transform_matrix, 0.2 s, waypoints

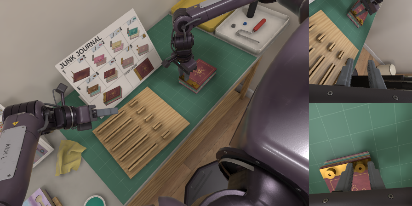R 473 -236 59, 0 0 -100, 97 -23 0, 27. L 496 133 249, -32 -76 -57, -71 -21 67, 26. Base. Camera 118 250 831, 41 -33 -85, -77 -63 -13
right matrix: 0.228 0.974 -0.003 0.473 0.974 -0.228 0.002 -0.236 0.001 -0.004 -1.000 0.059; gripper: 0.027
left matrix: 0.629 -0.710 -0.316 0.496 -0.615 -0.206 -0.761 0.133 0.475 0.673 -0.566 0.249; gripper: 0.026
base: 0.000 0.000 0.000

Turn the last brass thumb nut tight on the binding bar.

right matrix: -0.214 0.977 -0.002 0.473 0.977 0.214 0.001 -0.236 0.002 -0.002 -1.000 0.059
left matrix: 0.621 -0.719 -0.313 0.496 -0.617 -0.202 -0.761 0.134 0.484 0.665 -0.569 0.250
